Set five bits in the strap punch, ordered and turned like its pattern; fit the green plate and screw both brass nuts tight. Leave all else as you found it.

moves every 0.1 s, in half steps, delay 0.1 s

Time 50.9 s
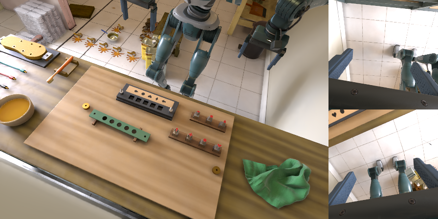C558 R489603409500600500413500549110e454557474 L606618385500600499413500548110e666565430

hold
B504500500
B513499501
B526498502
B539497503
B550497504
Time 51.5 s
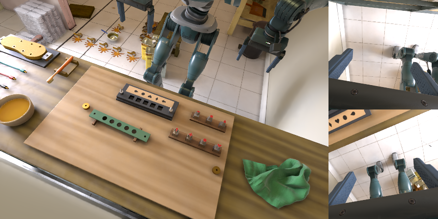C558 R486602403500600500413500549110e451557469 L602618379499600499412500548110e664565426

B556496504
B561496504
B564496505
B563496505
B559496505
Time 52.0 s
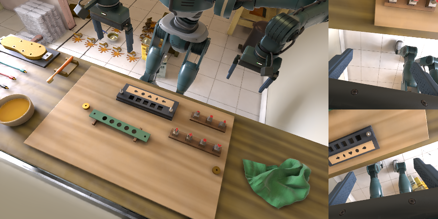C558 R470603374500600500412500548110e435557442 L587618353500600499412500547110e648565402

B552497504
B542497503
B531498502
B518499501
hold
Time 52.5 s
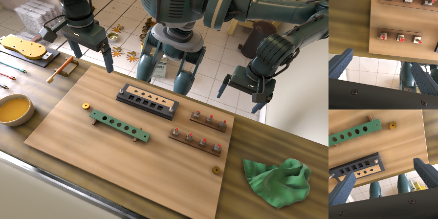C558 R459603353500600501411500546110e422557418 L576618333500600500411500546110e636565381

hold
hold
hold
hold
hold
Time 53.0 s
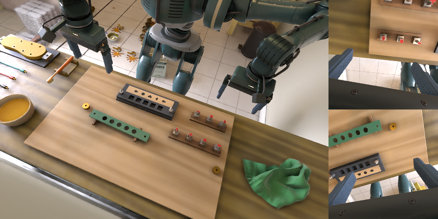C558 R459603353500600500411500546110e421557417 L576618333500600499411500546110e635565380

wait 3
L502500500
L504500500500498500500
L506498499500496502500e505504505
L508498501500496502500e505502507
L508498501500496502500e505504507
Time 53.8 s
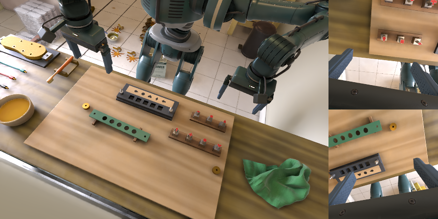C558 R459603353500600500411500546110e421557417 L577618332499600499410499544110e635566380

L510500501500496502500e503504506
L510500501500494502500
L510498501500494502500
L510498501502494502500
L510500501502492504500
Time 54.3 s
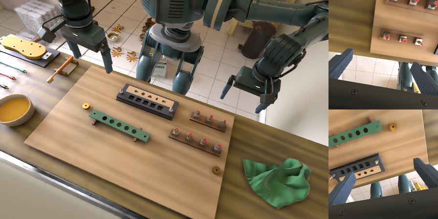C558 R459603353500600500411500546110e421557417 L579617333497600500408497540110e637569382

L510500501502492504500
L508500501502494504500e507512507
L506502501503494506500e507516507
L504502502503494506500e507522505
L502502502502496504500e504522502
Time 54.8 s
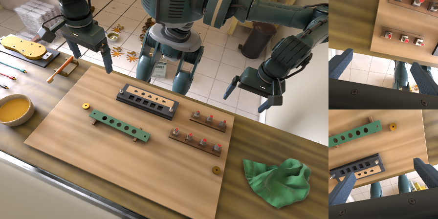C558 R459603353500600500411500546110e421557417 L582617333493600502406493534110e639572384

L500502500502496504500e502520498
L496502500503496506500e502522496
L494500501503498506500
L492500499502500504500e499518492
L492500499502500504500e499520488
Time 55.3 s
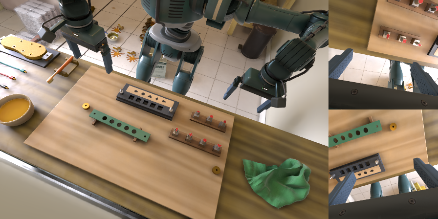C558 R459603353500600500411500546110e421557417 L581618333488599504406487531110e639577384

L490498497502500504500e497518488
L488496497e492512487
L486496498502502502500
L485494496
L487490495e490508483
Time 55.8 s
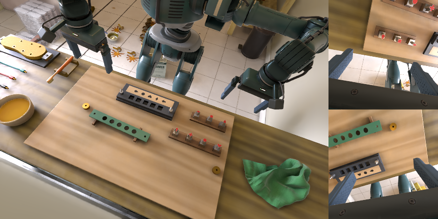C558 R459603353500600500411500546110e421557417 L578617333485599506406484531110e638581381

L487488495500502498500e490508481
Re500498500 L487488495500504498500e490494483
Re502500500 L487488495500504498500e490488485
L489484493500502496500e488488485
Re502498500 L491480493497502494500e488486483
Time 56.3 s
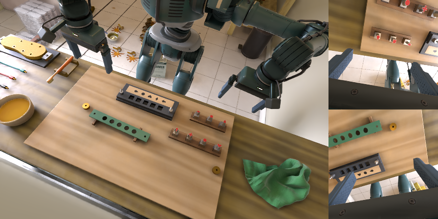C558 R459603353500600500411500546110e421557417 L575615332486599507407485533110e635582377

L493478493497502494500e488486487
Re502500500 L496482496497502494500e493486491
L498484496497502494500e493486493
L499482494497500494500e493488493
L502484496497498494500e493486495
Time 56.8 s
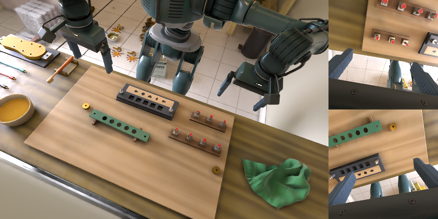C558 R459603353500600500411500546110e421557417 L573610330492600504407491535110e633578373

L502482496497500494500e496484496
L502482496498500496500e496486496
L504484496498498496500e498486500
L504488498497498494500e498486500
L504488498e498486500
